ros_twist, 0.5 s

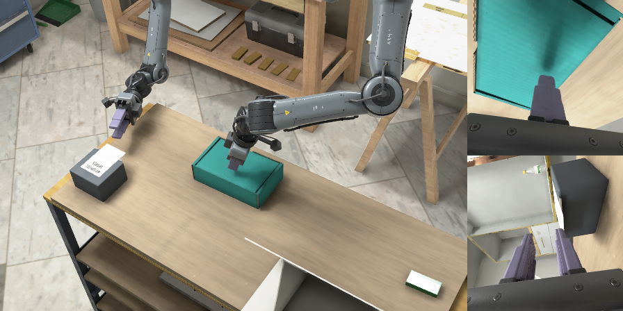R 511 -364 123, 92 40 -1, -1 -1 -100, 30. L 427 19 119, 7 -31 -95, 95 32 -4, 0. Base. Camera 1332 778 1380, -53 -45 -72, -59 80 -6

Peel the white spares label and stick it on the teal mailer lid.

right_twist: {linear: {x: 0.051, y: 0.021, z: -0.052}, angular: {x: 0.00, y: 0.00, z: 0.03}}
right_gripper: {position: 0.030}
left_twist: {linear: {x: 0.000, y: 0.000, z: 0.000}, angular: {x: 0.00, y: 0.00, z: 0.00}}
left_gripper: {position: 0.000}
cmd_vel: {linear: {x: 0.000, y: 0.000}, angular: {z: 0.000}}
